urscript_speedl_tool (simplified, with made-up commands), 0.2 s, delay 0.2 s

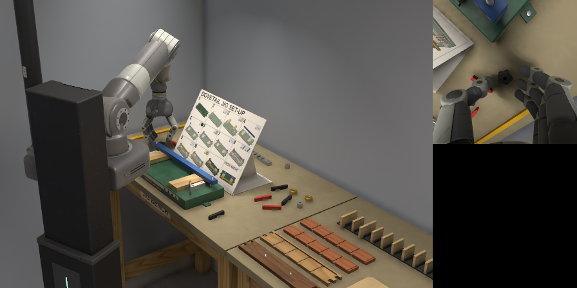R -232 1002 2345, 0 100 0, -98 0 22, 48, tips 0 -37 176, 30 35 178, 0 34 178, -30 34 178. Base. Camera 1053, 0 40 91, 100 0 0

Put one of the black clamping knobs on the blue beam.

speedl(in_tool([0.000, 0.000, 0.048, 0.00, 0.00, 0.02]), a=5)
rq_move(176)
set_thumb([0.000, 0.000, 0.000])
set_index([0.000, 0.000, 0.000])
set_middle([0.000, 0.000, 0.000])
set_ring([0.000, 0.000, 0.000])
set_base([0.000, 0.000, 0.00])
